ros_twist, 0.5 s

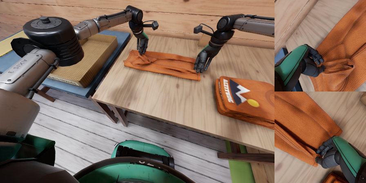R 602 -230 835, -61 7 -79, 78 -10 -61, 9, tips 15 35 124, 21 59 125, 4 59 126, -12 58 122, -27 60 109. L 699 105 850, -24 8 -97, -92 31 25, 8, tips 15 -35 124, 21 -58 125, 4 -58 126, -13 -59 122, -28 -61 110. Base. Head 11 46. Camera 161 16 1219, 53 14 -84, 20 -98 -4

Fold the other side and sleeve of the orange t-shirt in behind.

right_twist: {linear: {x: 0.001, y: 0.001, z: 0.006}, angular: {x: 0.00, y: 0.00, z: 0.00}}
right_gripper: {position: 0.018}
right_thumb: {thumb_x: 0.000, thumb_y: -0.009, thumb_z: 0.000}
right_index: {index_x: 0.000, index_y: 0.008, index_z: 0.000}
right_middle: {middle_x: 0.000, middle_y: 0.009, middle_z: 0.000}
right_ring: {ring_x: 0.000, ring_y: 0.010, ring_z: 0.000}
right_little: {little_x: 0.000, little_y: 0.009, little_z: 0.000}
left_twist: {linear: {x: 0.001, y: 0.000, z: 0.001}, angular: {x: 0.00, y: 0.00, z: 0.00}}
left_gripper: {position: 0.016}
left_thumb: {thumb_x: -0.001, thumb_y: 0.008, thumb_z: 0.001}
left_index: {index_x: 0.000, index_y: -0.006, index_z: -0.001}
left_middle: {middle_x: 0.000, middle_y: -0.006, middle_z: 0.000}
left_ring: {ring_x: 0.000, ring_y: -0.007, ring_z: 0.000}
left_little: {little_x: 0.000, little_y: -0.008, little_z: 0.000}
cmd_vel: {linear: {x: 0.000, y: 0.000}, angular: {z: 0.000}}
head: {pan: 0.00, tilt: 0.00}
